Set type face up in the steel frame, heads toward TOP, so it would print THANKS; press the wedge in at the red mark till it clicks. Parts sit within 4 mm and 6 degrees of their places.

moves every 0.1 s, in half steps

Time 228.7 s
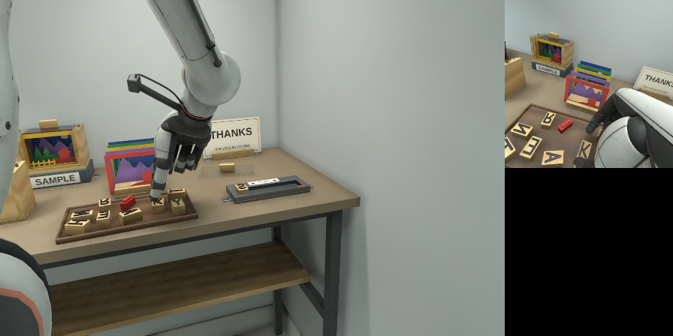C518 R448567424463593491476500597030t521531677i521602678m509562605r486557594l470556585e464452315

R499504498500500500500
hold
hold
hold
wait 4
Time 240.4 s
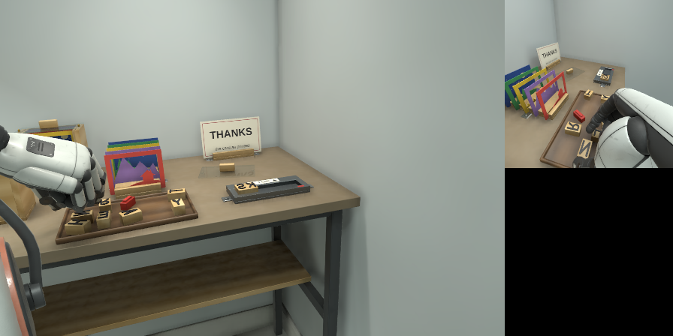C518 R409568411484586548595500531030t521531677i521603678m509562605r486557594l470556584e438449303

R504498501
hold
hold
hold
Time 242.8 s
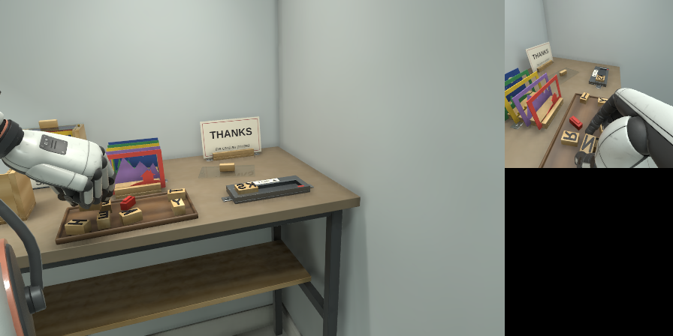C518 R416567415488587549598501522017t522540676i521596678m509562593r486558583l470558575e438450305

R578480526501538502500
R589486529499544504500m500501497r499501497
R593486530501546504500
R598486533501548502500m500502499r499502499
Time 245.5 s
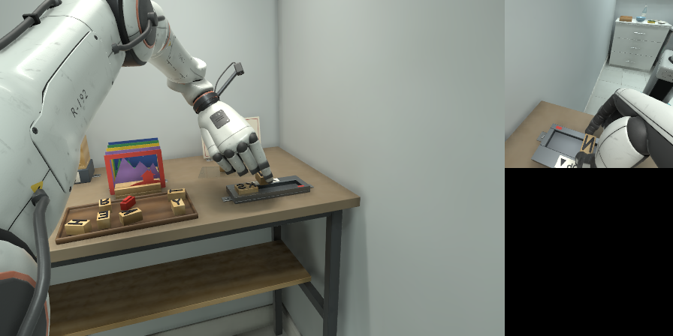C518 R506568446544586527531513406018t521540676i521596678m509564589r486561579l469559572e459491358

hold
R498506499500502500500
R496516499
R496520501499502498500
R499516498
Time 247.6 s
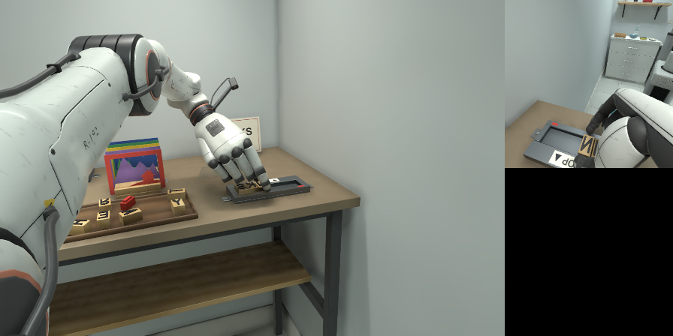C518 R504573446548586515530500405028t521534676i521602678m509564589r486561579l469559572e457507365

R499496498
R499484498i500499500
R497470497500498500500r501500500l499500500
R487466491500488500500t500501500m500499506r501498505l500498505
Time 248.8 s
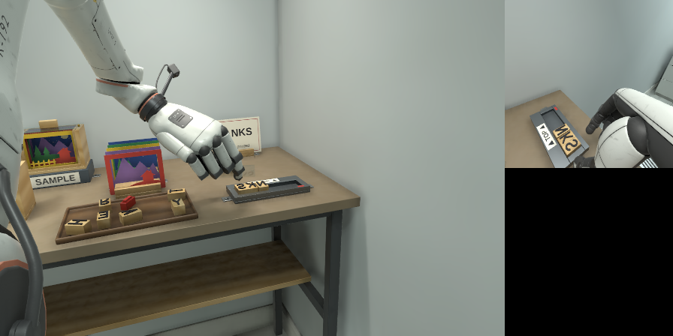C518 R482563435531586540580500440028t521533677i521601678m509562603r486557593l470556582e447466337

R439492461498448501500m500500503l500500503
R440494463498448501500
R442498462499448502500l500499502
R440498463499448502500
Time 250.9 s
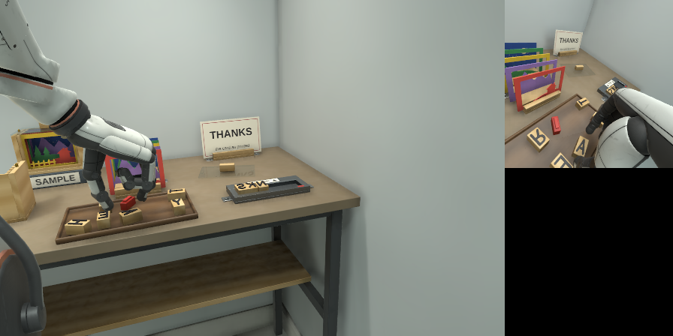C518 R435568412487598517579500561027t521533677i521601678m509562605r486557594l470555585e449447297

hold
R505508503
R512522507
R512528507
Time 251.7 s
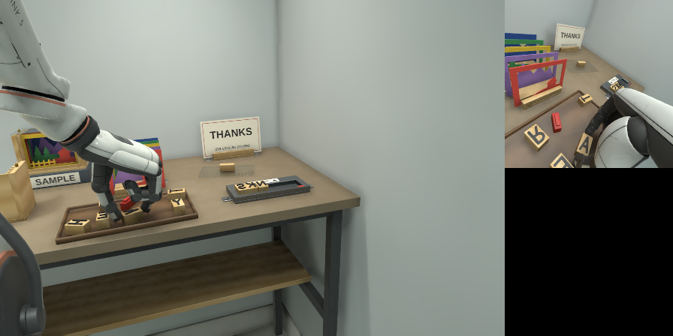C518 R436575413487598516579500562021t522537677i521596678m509562605r486557594l470555585e448448302

Rt500504500i500494500
Rt500503499i500496499
R499500496t500508498i501490497m500500497r500501497l500501497
Rt501514497i502485496m500499495r500500496l501500496
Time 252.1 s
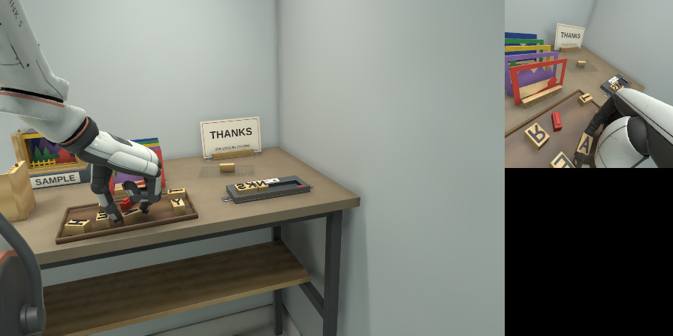C518 R436575413487598516579500562019t522538677i522594678m509562604r486557592l470556583e448448302

Rt501515496r500500496l501501496
Rt501515496i502485496m500500495r500500496l501501496
Rm500500495r500500496
Rr500501496l500501497
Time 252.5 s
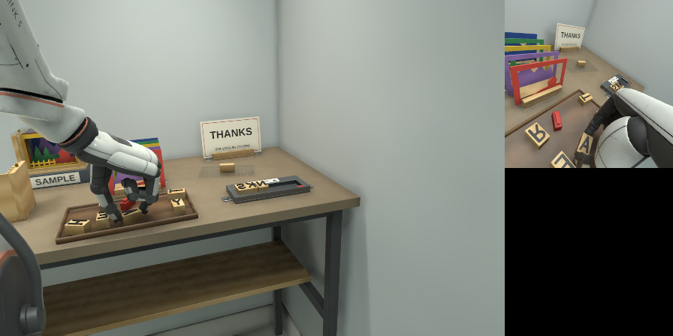C518 R436575413487598516579500562018t522538676i522594678m509562597r486557587l470557578e448448302

R502488499m500500496r500501496l500501497
R502472499m500500496r500501496l500501497
R509462504495496497500
R524460512488488493500m500500496r500501496l500501497
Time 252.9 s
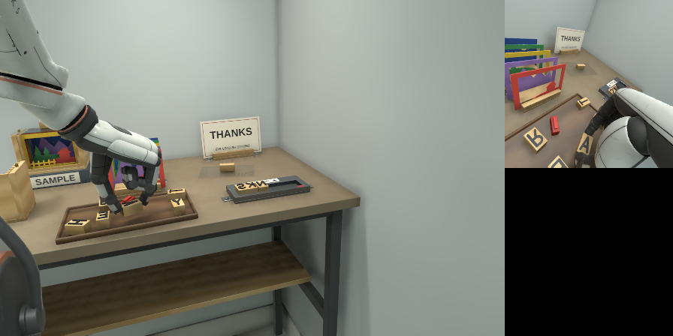C518 R437569413489598514577500564018t521538676i522594678m509561593r486558583l470558575e449447300

R542468524482480488500
R555476533476472482500m500501497r499501497l500501498
R566484538473466478500m500502498r499502498
R578484543473460476500
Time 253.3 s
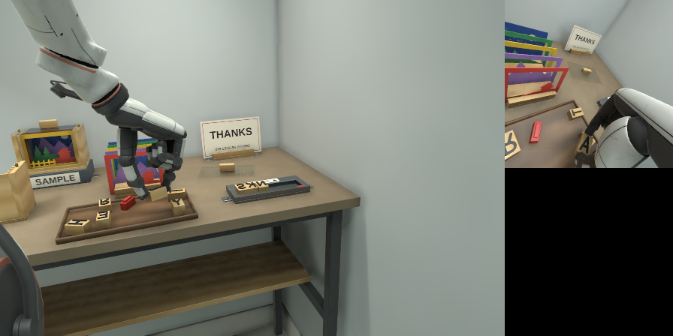C518 R451565420502600494561503579019t521538676i521594678m509563589r486560580l469559573e450448305

R586486543479458477500
R591488543485456481500
R590492542491456490500
R589496538497458497500
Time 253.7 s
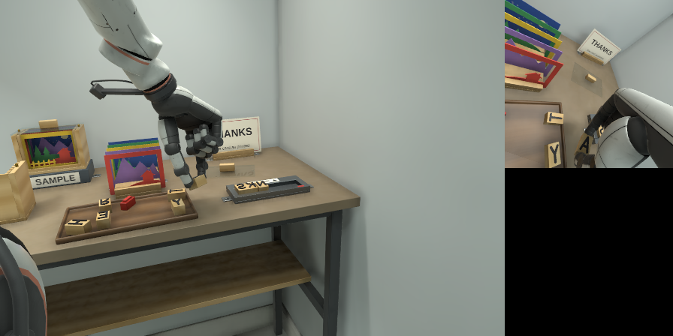C518 R471563429516598486533508594019t521538676i521594678m509564589r486560580l469559573e454451312

R584498533500460500500
R572498528501468504500
R563498526500472508500
R563500524501474510500
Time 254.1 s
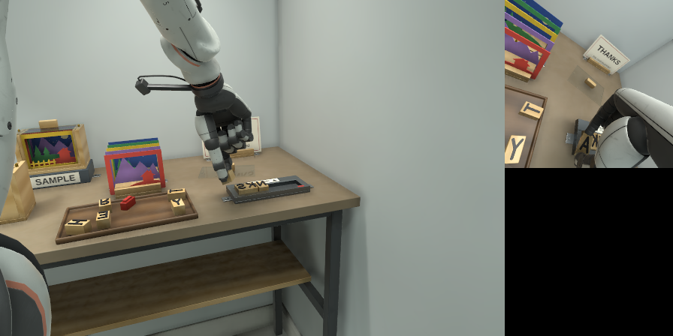C518 R484563435516598488512510599019t521538676i521594678m509564589r486560580l469559573e461453317

R560500523502476514500
R556500522500478516500
R554500522499480519500
R556502524498478521500
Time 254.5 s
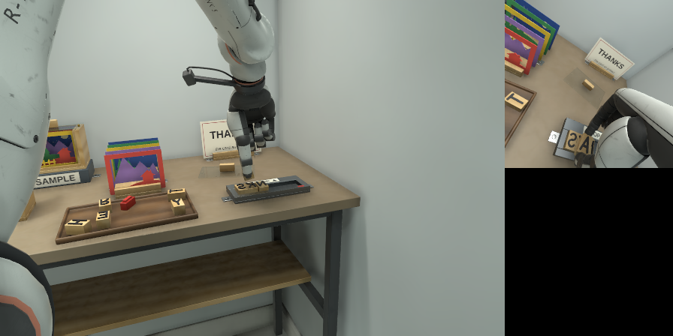C518 R498563442505599488492512599019t521538676i521594678m509564589r486560580l469559573e470458324

R566504528495476528500
R566506528494476531500
R556508524495480528500
R540508516495486520500
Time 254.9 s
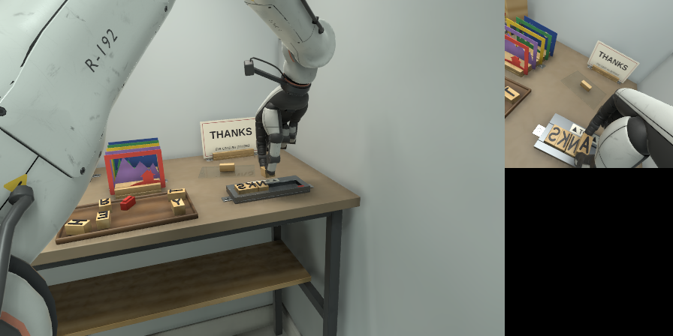C518 R510565448488598483473514595019t521538676i521594678m509564589r486560580l469559573e484472337

R525514508497492511500
R509516502499496504500
hold
R499500498
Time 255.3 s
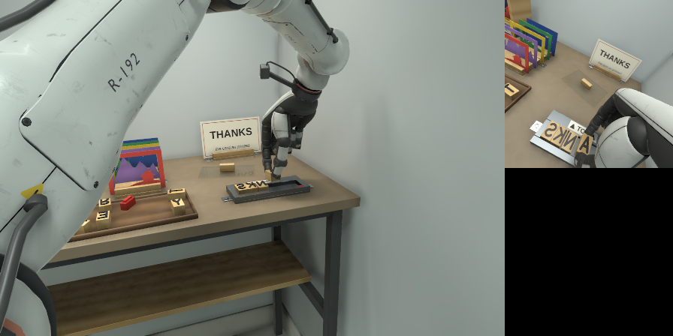C518 R512568448485597481470514594019t521538676i521594678m509564589r486560580l469559573e489479342

hold
hold
R498510499
R496520499
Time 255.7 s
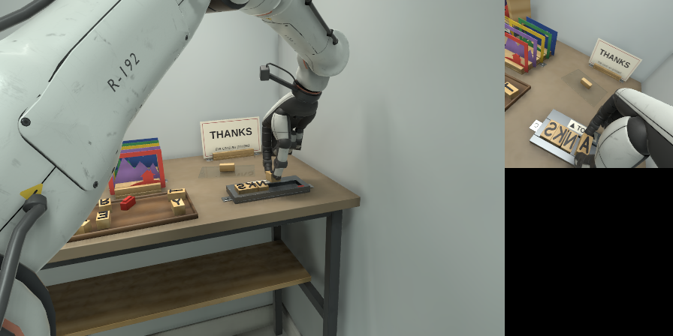C518 R512569448485597481470514594019t521538676i521594678m509564589r486560580l469559573e489479342

R496524499
R498516501
R499510502500500500500
R495504504
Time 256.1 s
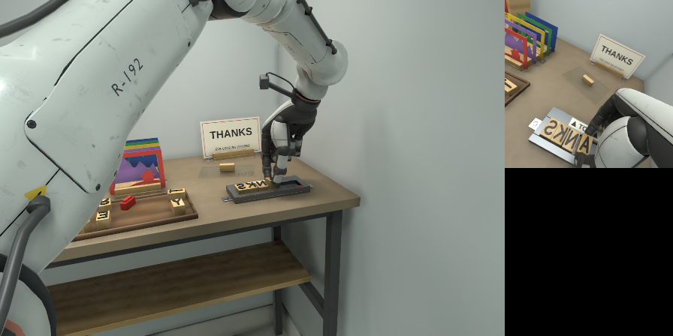C518 R512573449485597481470514594019t521538676i521594678m509564589r486560580l469559573e489481343

R496502499507500502500
R496504495516500504500
R495502489518500505500
R492500488516500506500t501512498i501491498
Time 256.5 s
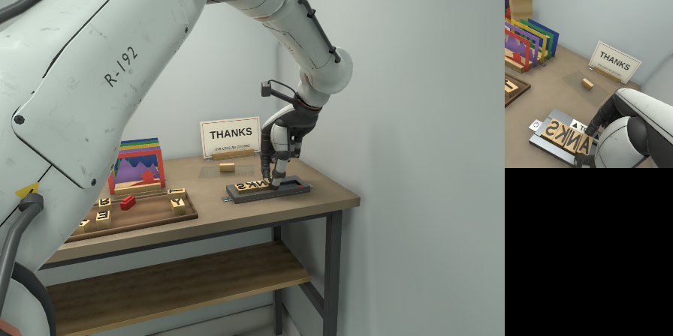C518 R511574448482598491469504595020t521537676i521593677m509564589r486560580l469559573e489477340

R495500491511500503500t500504499i500497499
R498500494t500499500i500501500
Rt500498500
Rt500498500i500501500
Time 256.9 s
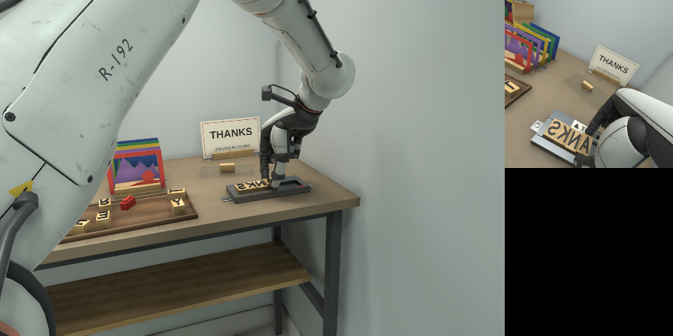C518 R510574448481598494469500595022t521536676i521595678m509564589r486560580l469559573e489475338

R499498498t500497500i500502500
Rt500496500i500503500
Rt500496500
Rm500500501r500500501l500500501
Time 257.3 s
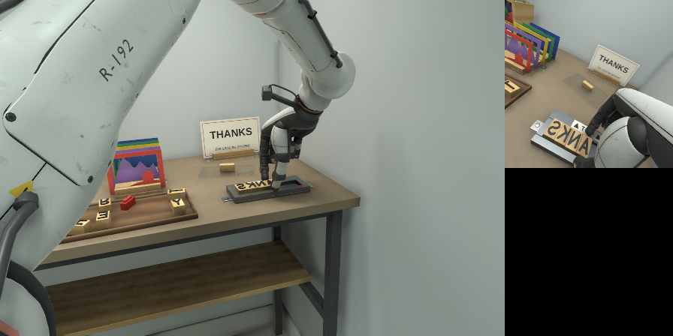C518 R511574448481598494469500595027t521532676i521598678m509564589r486560580l469559573e489475338

Rt501500500m500499503r500499502l500499502
Rt500501500
R499496498t500499500i500502500m500499504r500499502l500499502
R498482499i500503500m500499508r500497504l500500504
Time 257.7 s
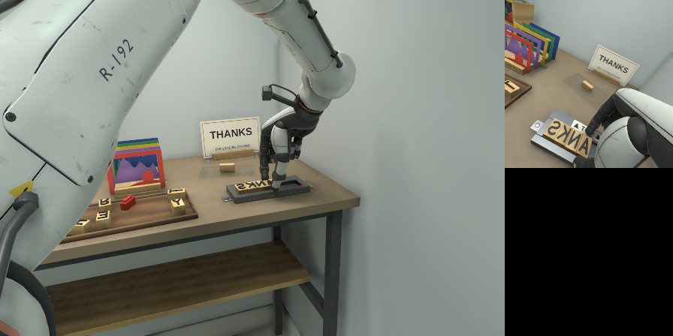C518 R511573448481598494469500595027t522532676i521599678m509562593r486559582l468558575e489475338

R495466497501500498500i500503500m499500509r500498508l501498507
R476464488503494489500m499500509r500499507l501499505
R454474477506486478500i500501500m499500506r500500505
R434480471512480468500m500500503r500500503l501500502
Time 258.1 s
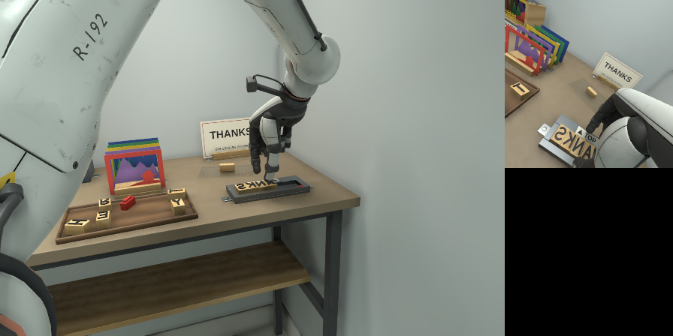C518 R505567445493600497463500593030t521531676i521602678m509561603r486557590l469557581e484469333

R421482464517476462500m500500503r500500503
R409484457521474457500r500500503l500500502
R404486452524472458500l500499502
R400488447523468463500
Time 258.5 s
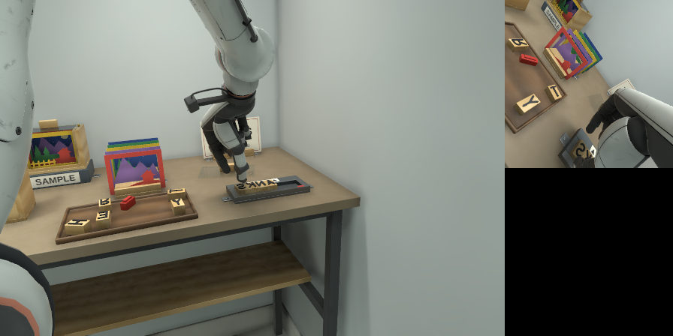C518 R486564437523596516445499583030t521531676i521602678m509561605r486557593l469556584e468454317

R398494445522466467500l501499501
R398498445520466476500l501499501
R400500445516466483500
R400500445513466488500
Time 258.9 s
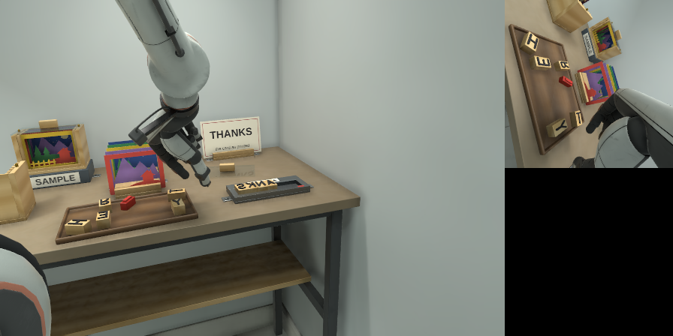C518 R465563426534587537426500567030t521531676i521602678m509561605r486557594l470555585e459447300

R398502447512466490500
R401502449509464495500
R401504449506464498500
R401504450501464502500
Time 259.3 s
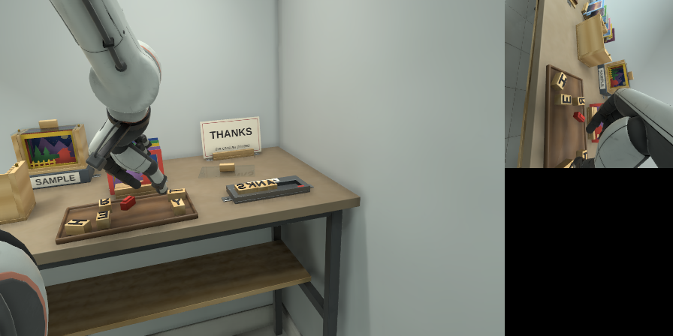C518 R443563415527582551411501546030t521531676i521602678m509561605r486557594l470555585e456445290

R402504452495466505500
R404504454489466507500
R407506457486466508500
R422506465485470506500
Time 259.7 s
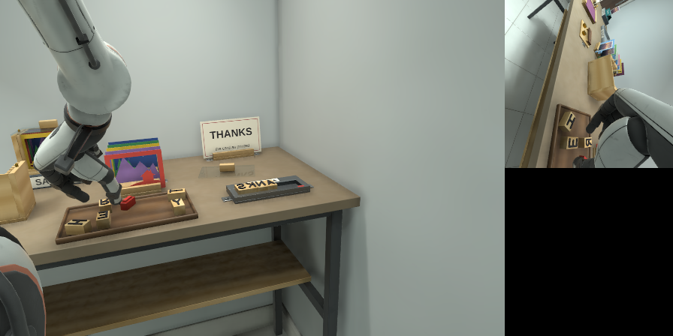C518 R422565405513586550403501523030t521531676i521602678m509561605r486557594l470555585e455445287

R436506472487476506500
R460512482491486505500
R481516493495494504500
R493512498497496503500
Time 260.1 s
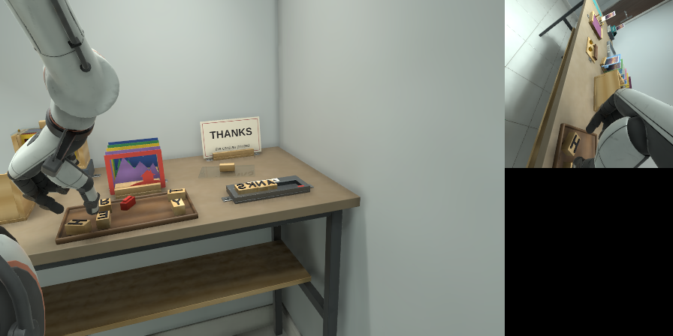C518 R414568401507588547401501513030t521531676i521602678m509561605r486557594l470555585e454445290

R500502500
hold
hold
R501514502
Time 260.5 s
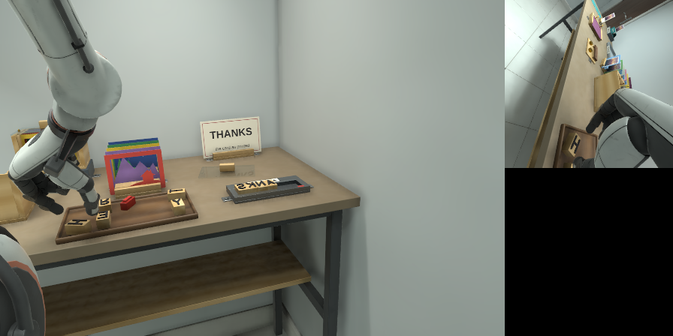C518 R414568401506588546401501513030t521531676i521602678m509561605r486557594l470555585e454445291

R501526502
R501528502501502502500
R500522500t500502500i500498500
R502516499t500504500i500496500
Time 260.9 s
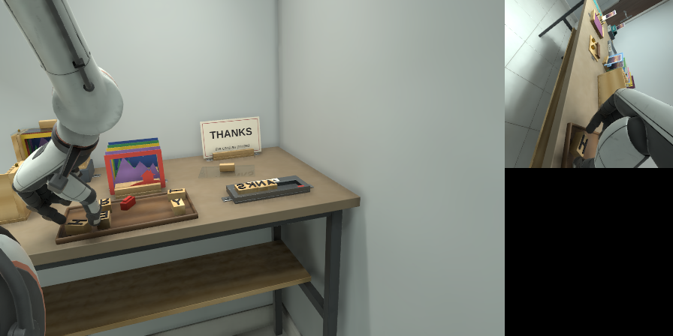C518 R414574402506588546401500514029t521532676i521602678m509561605r486557594l470555585e453446296

R501508498
R501504498t500503500i500496500
Rt500503500i500496500
Ri500496500
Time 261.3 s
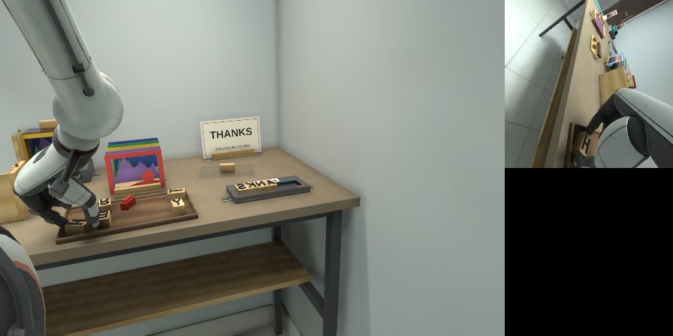C518 R414575402506588547401500514022t522536676i522598678m509561605r486557594l470555585e453446297

Rt500503500i500496500
Rt500503500i500496500
Ri500495500
Ri500495499m500501499l500500499
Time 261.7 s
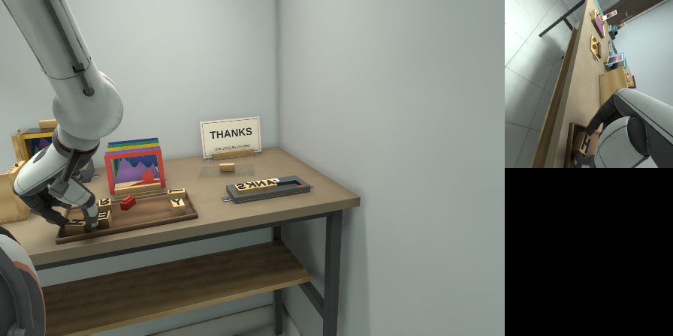C518 R414575402506588547401500514020t522537676i522595679m509561605r486557594l470555585e453446297

Rt500509498i501490497m500500496r500501496l500501497
Rt501514497i502486496m500500495r500500496l501501496
Ri501488497m500500495r500500496l501501496
Rt501515497i501487497m500500495r500500496l501501496
